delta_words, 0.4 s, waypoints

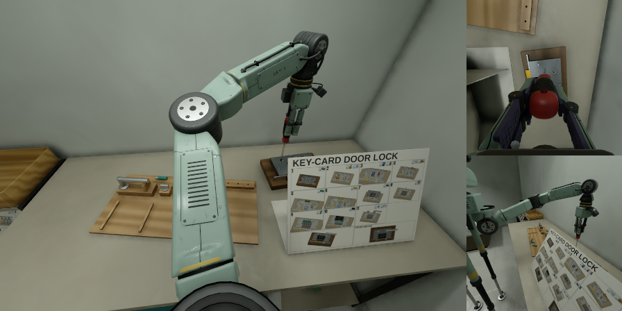R 199 349 542, 0 100 0, -7 0 100, 30. Base. Camera 1356, 0 66 75, 100 0 0

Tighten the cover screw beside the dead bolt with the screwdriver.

R left 4 down 8 near 11 close 9 B500500500
